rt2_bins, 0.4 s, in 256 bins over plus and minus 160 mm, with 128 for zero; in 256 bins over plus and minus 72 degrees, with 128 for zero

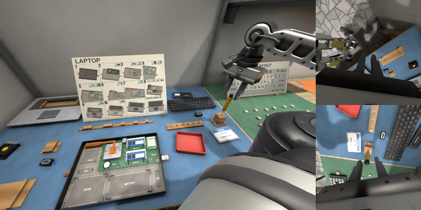R 223 -529 166, 1 0 -100, 99 -14 1, 36. L 289 289 196, 0 0 -100, 99 16 0, 16. Base. Head -39 39. Camera 107 -54 424, 60 -49 -63, -63 -78 0

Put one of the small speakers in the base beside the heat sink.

0 128 128 146 128 128 128 171 128 128 128 128 128 128 217 128 128 128 128 128
